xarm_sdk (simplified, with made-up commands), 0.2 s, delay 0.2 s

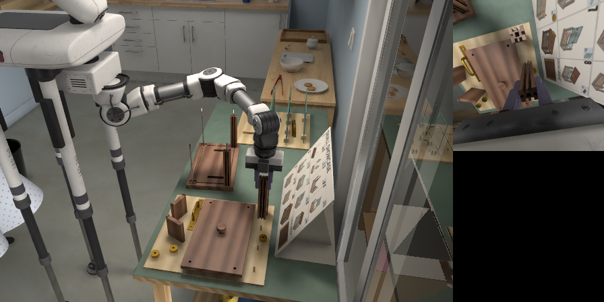R 796 -178 209, 0 -1 -100, 100 -2 0, 28. Base. Camera 862 -1143 965, -16 82 -55, 98 18 -1
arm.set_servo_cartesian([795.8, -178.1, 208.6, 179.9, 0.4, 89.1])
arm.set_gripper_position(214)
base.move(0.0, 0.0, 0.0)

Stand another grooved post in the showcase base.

arm.set_servo_cartesian([795.9, -178.0, 302.8, 179.9, 0.3, 89.1])
arm.set_gripper_position(5)
